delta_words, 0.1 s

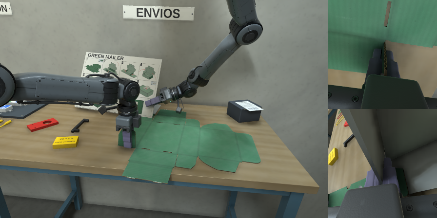R -65 371 954, -92 38 -5, 16 49 86, 7. L -117 416 662, 0 100 1, -23 0 -97, 7. Base. Camera 435, 1 38 92, 100 -3 0

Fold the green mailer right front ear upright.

R right 9 down 1 away 10 tipaway 1 tipright 1 close 7 L left 12 down 1 away 5 cw 2 close 7 B500500500
